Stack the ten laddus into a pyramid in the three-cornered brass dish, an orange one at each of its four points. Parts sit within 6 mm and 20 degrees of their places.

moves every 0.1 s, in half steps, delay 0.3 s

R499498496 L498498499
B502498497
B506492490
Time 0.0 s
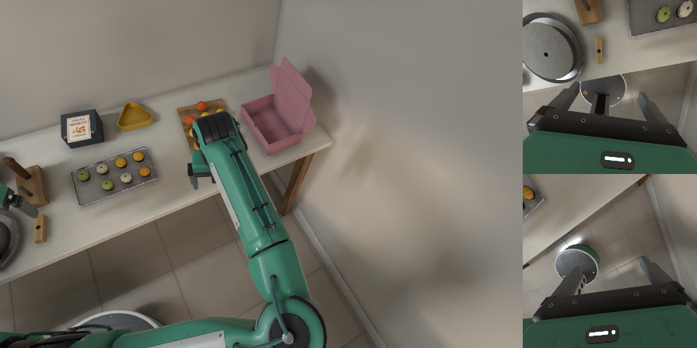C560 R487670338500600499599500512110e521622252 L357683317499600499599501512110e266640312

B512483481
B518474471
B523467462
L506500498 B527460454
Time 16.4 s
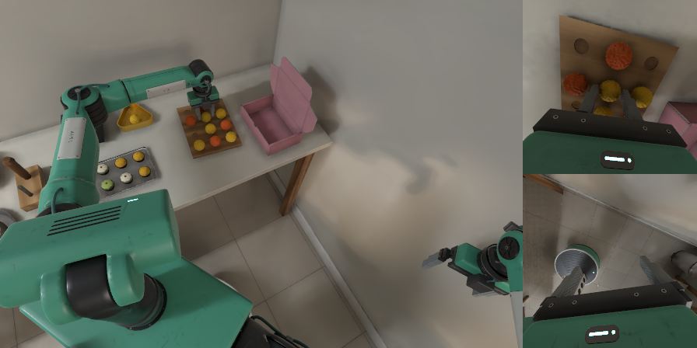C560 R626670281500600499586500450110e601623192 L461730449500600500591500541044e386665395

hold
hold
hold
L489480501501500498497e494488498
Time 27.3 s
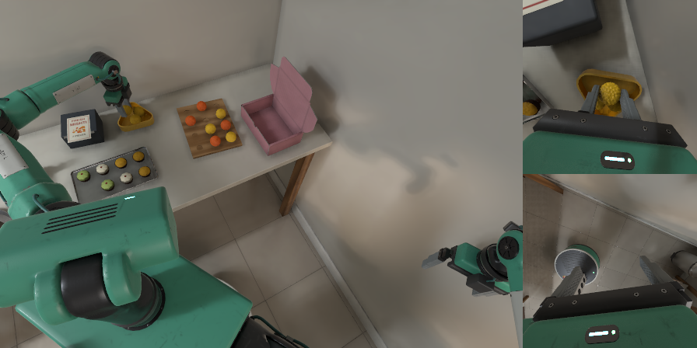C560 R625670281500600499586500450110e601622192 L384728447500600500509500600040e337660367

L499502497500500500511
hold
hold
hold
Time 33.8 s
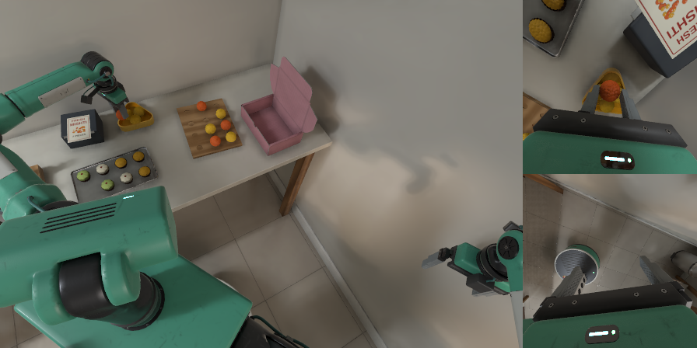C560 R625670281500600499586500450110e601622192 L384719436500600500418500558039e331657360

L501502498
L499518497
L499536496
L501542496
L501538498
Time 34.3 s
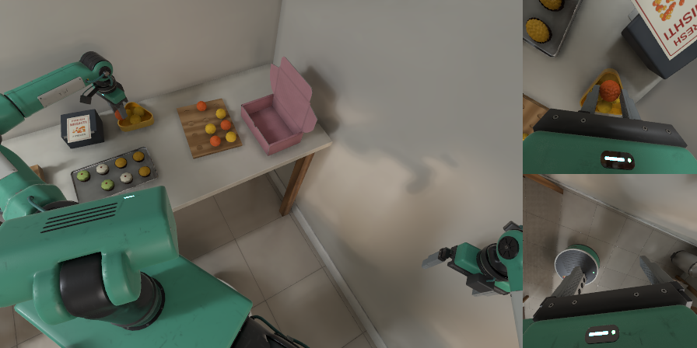C560 R626670281500600499586500450110e601622192 L383719436500600500418500557039e331657360

L500524500
L499516497
L499508497
L499502497501500498512
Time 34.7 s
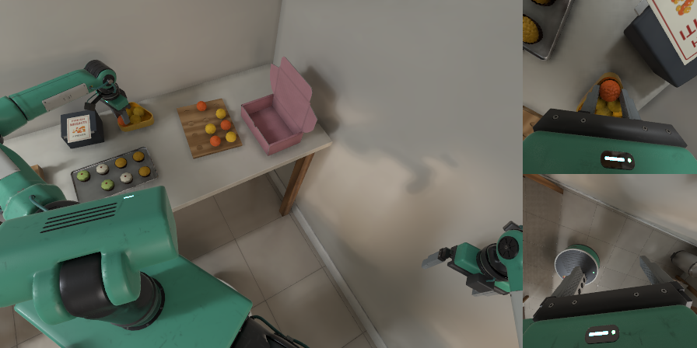C560 R625670281500600499586500450110e601622192 L383726436500600500418500557039e331658361

hold
hold
L501498498
hold
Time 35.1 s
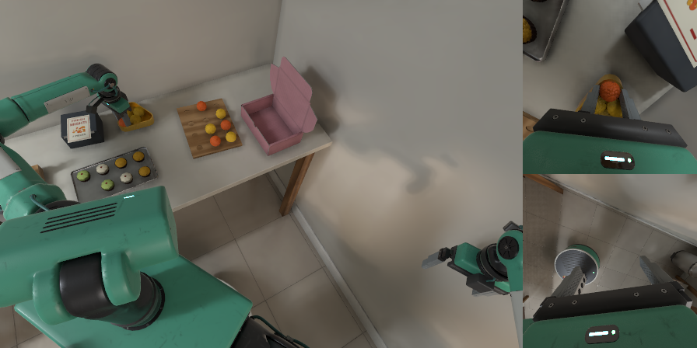C560 R625670281500600499586500450110e601622192 L383730436500600500418500557047e331658361

hold
hold
L501478498
L508458501
L535450509500504500500
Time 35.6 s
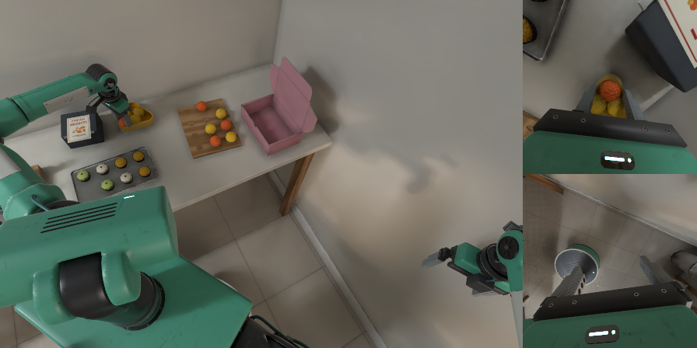C560 R626670281500600499586500450110e601622192 L383730436500600500418500557051e331658361

L564456516500508500500
L584460525499512502500e547500555
L591464529499516502500e560498561
L597472531500520500500e565498561
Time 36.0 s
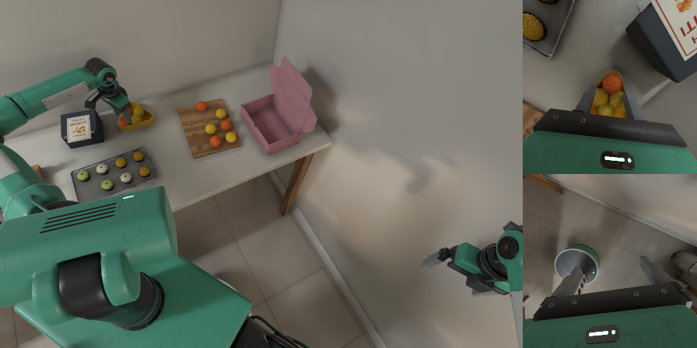C560 R625670281500600499586500450110e601622192 L386723437501600500419500558051e332658362

L597482531500524500500e571496560
L597486533502526501500e576498558
L596490535502526501500
L597492537501524498500
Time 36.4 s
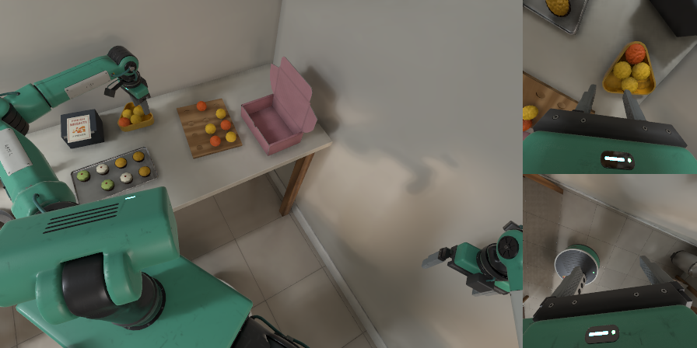C560 R626670281500600499586500450110e601622192 L405716443500600499426500567051e344658374

L597492537501524498500
L593502536500524500500
L592514536502524501500
L586526534502520501500
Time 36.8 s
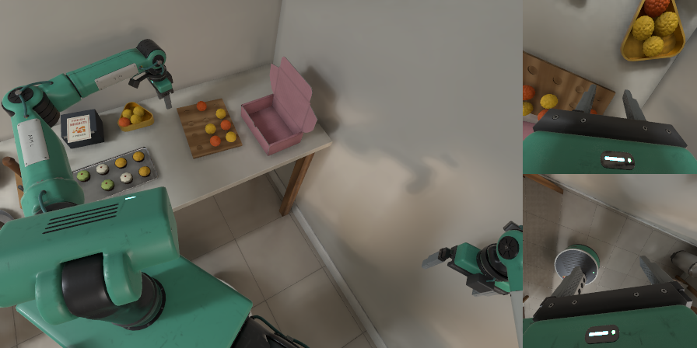C560 R626670281500600499586500450110e601622192 L426714451500600500440500580051e361658385

L576530531500514500500
L558528523501510498500
L539522517
L518510508
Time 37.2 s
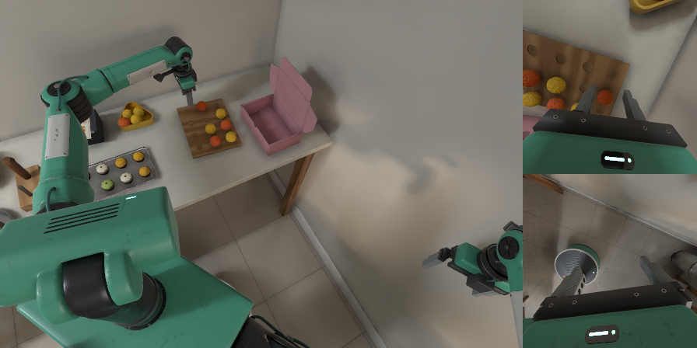C560 R626670281500600499586500450110e601623192 L446717459499600500454500589051e380659394

L506502502
hold
hold
L497520501500500500497
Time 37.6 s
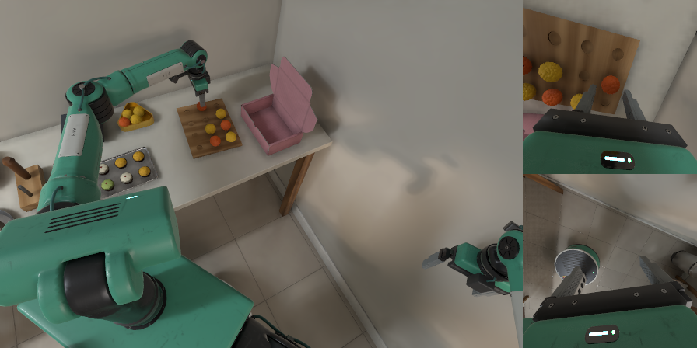C560 R626670281500600499586500450110e601623191 L455722463500600500458500591051e391662396

L497540503500500500496
L496538501
L498520499
L499508497
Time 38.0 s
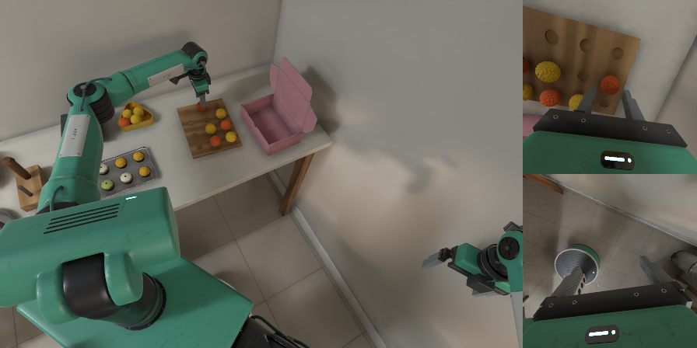C560 R626670281500600499586500450110e601623191 L455725464500600500458500591047e391662396

hold
hold
L496498499500500500497
L496498499500500500496
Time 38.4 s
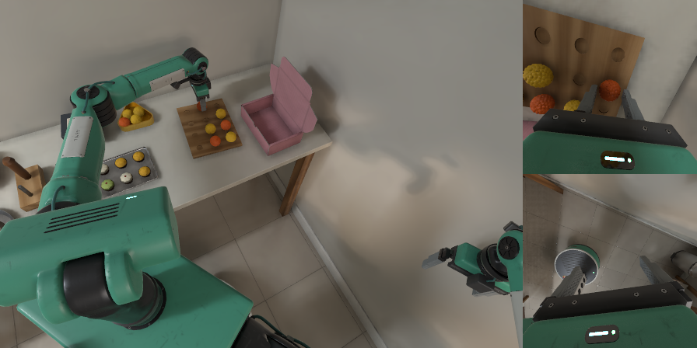C560 R626670281500600499586500450110e601623191 L455729464500600500458500591047e392665396

hold
L499498497500500500497
hold
L498498499500500500497
hold
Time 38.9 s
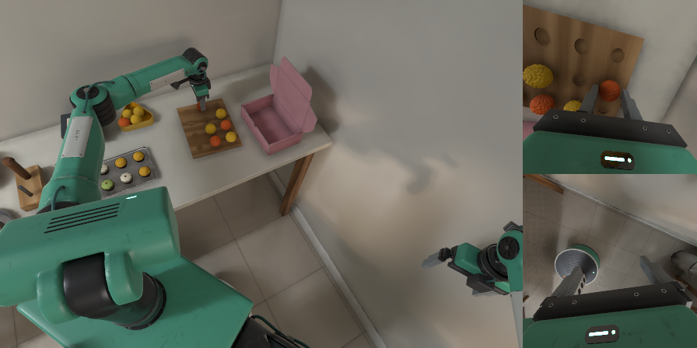C560 R626670281500600499586500450110e601623191 L455729464500600500458500591043e392665396

hold
hold
hold
L489486494
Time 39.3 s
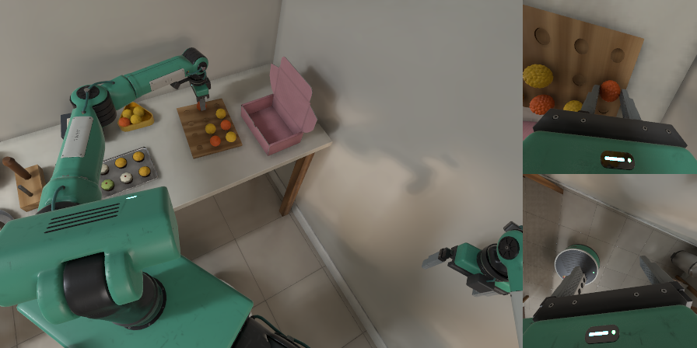C560 R626670281500600499586500450110e601623191 L455729464500600500458500591040e392665396

L474476490500502500500
L449476482500504500500
L425482472500510500500
L410484467500520500500
L405484468501528498500
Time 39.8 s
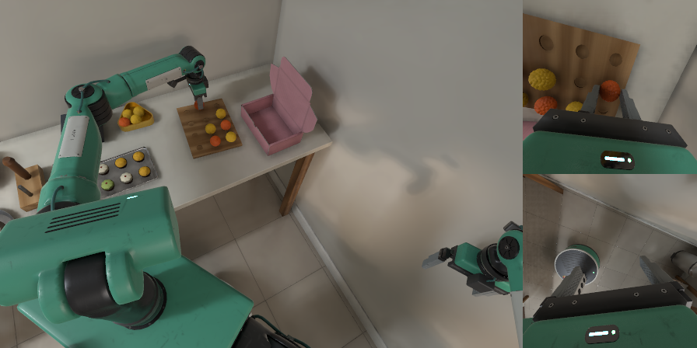C560 R626670281500600499586500450110e601623191 L452727463500600500459500591039e389664396

L409484469500532500500
L414484468500534500500
L414484468500536500500
L412486468500534500500e429484459
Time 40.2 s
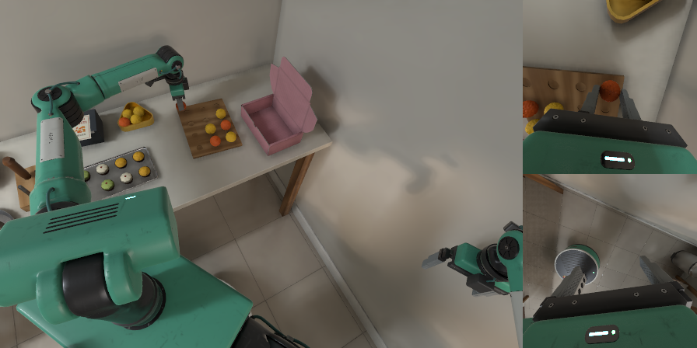C560 R626670281500600499586500450110e601623191 L433723456500600500473500596039e371662390

L415486469500530500500
L421486471500526500500
L435488475499516502500
L451492482499508502500
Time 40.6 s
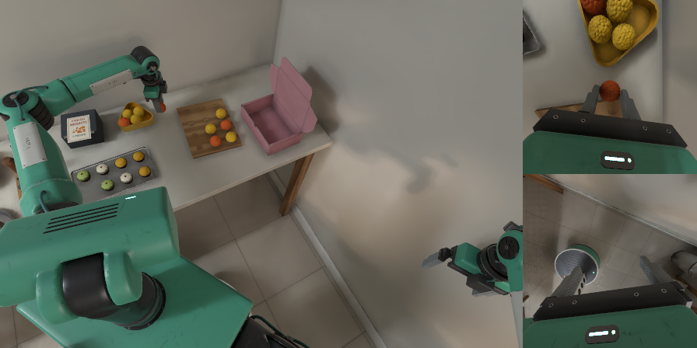C560 R626670281500600499586500450110e601623192 L415721449500600501499499600039e354660381

L474494490
hold
L501498498
hold
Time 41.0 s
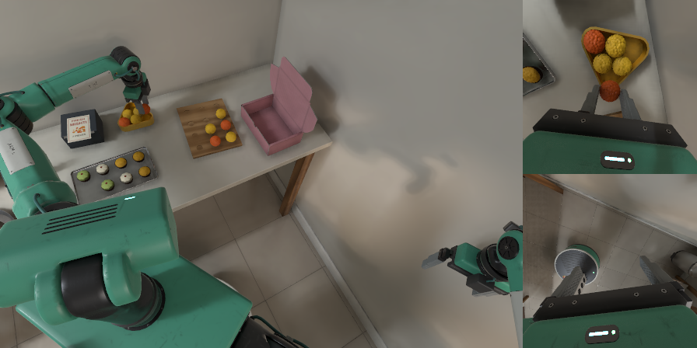C560 R625670281500600499586500450110e601622192 L403719445500600500509500600039e344658374

L500502500
L500518500
L500536500
L498542499
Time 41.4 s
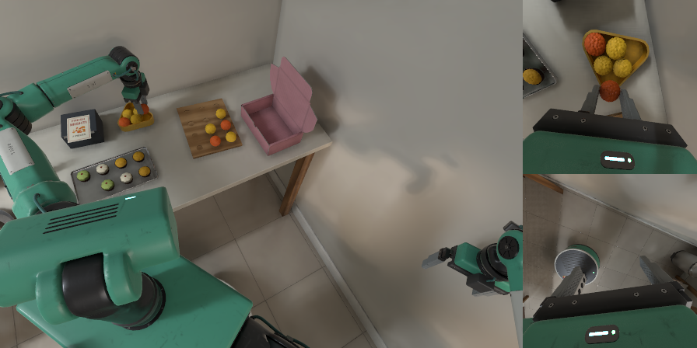C560 R626670281500600499586500450110e601622192 L402719445500600500509500600039e343658373

L500536500
L501526498
L501516498
L499508497
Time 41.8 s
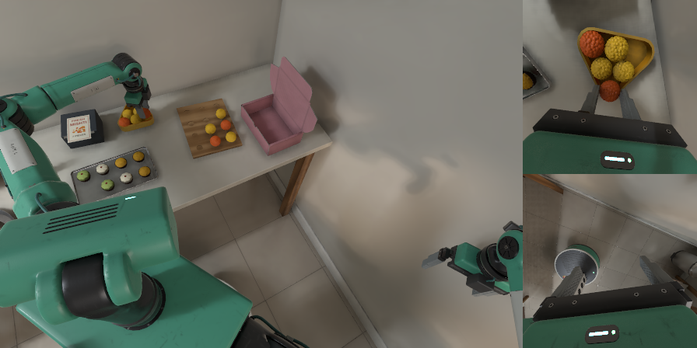C560 R626670281500600499586500450110e601623192 L402726445499600500509500600039e344660374

L498504499501500498512
hold
L499498497500500500500
hold
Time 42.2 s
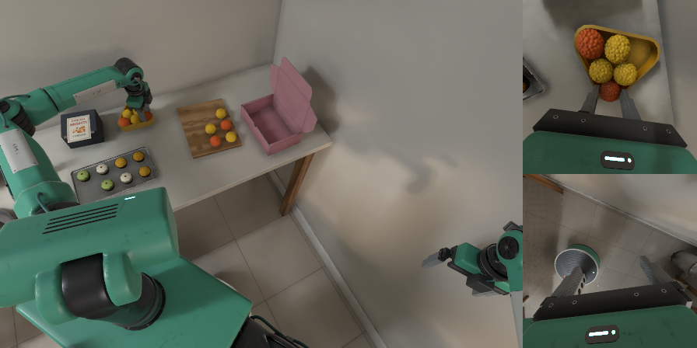C560 R626670281500600499586500450110e601623192 L402730445500600500509500600039e344661374

hold
L500498500
hold
hold
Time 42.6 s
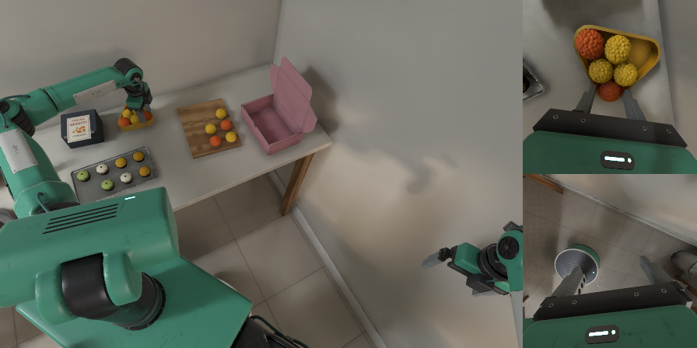C560 R626670281500600499586500450110e601623192 L402730445500600500509500600051e344661374

hold
L501478496
L511462493
L544468480500504500500
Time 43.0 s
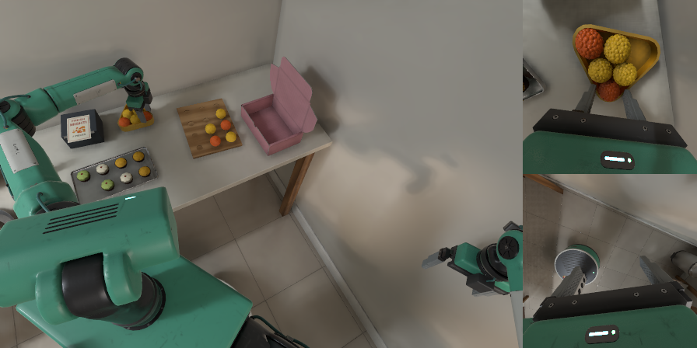C560 R626670281500600499586500450110e601623192 L402730445500600500509500600051e344661374

L577484468500510500500
L598492462500516500500
L603494459500522500500e544500533
L606494458500526500500e548496534
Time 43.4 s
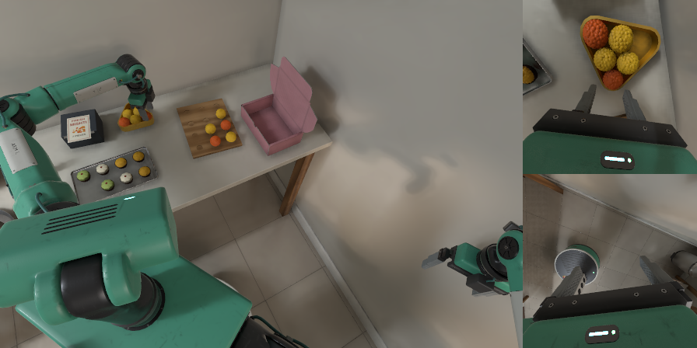C560 R625670281500600499586500450110e601623192 L406725444500600500510500599051e345660374

L606492458500528500500
L604492458500528500500
L606490458501530498500
L606492458501528498500
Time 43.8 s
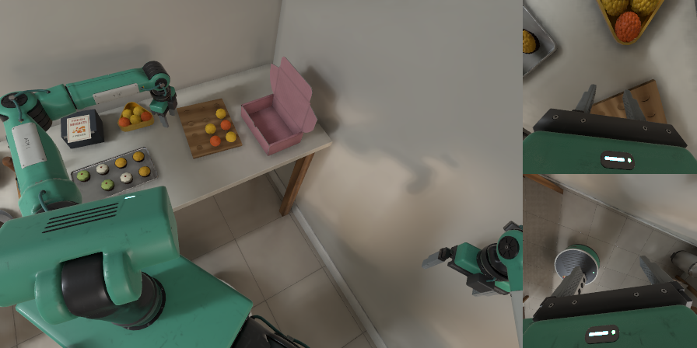C560 R626670281500600499586500450110e601622192 L431724435500600500527500596051e353660381

L604494458498526499500
L596494461498524499500
L589494465500520500500e571496527
L570494472500512500500
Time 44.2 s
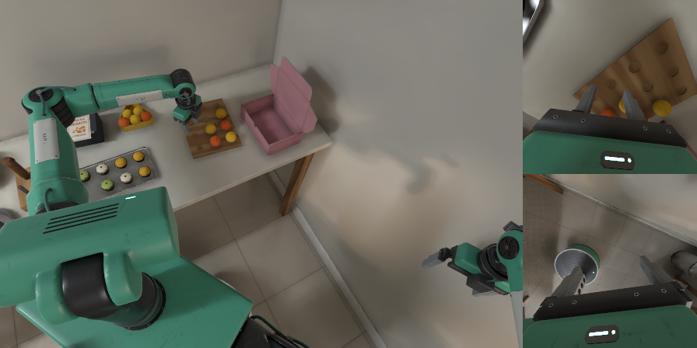C560 R626670281500600499586500450110e601622192 L453722426500600500547500588051e366661388

L551496478500506500500
L526498490501502498500
hold
L496498499
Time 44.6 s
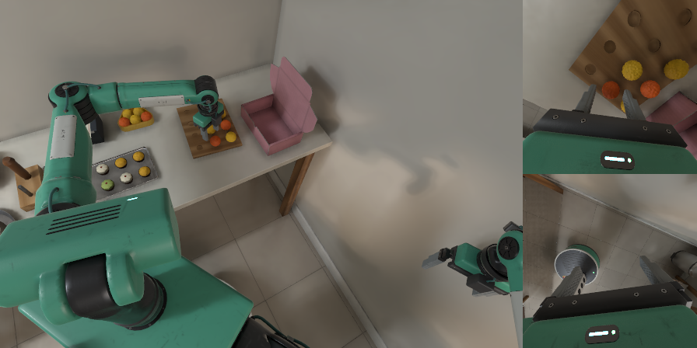C560 R626670281500600499586500450110e601623192 L471721420499600500557501582051e381661394

hold
hold
hold
L500522500500500500497
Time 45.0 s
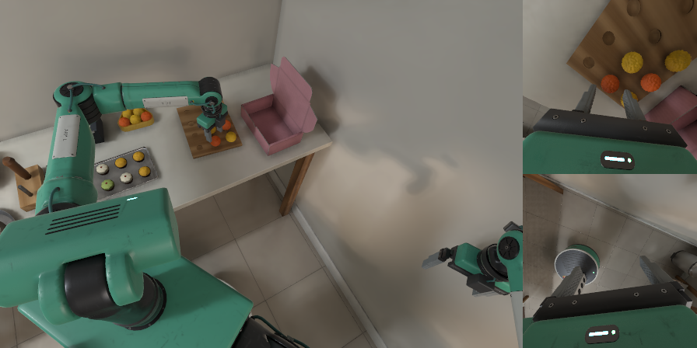C560 R626670281500600499586500450110e601623192 L473721419500600500558500582051e383661394

L499544502500500500496
L500542500
L498524499
L498508499
hold
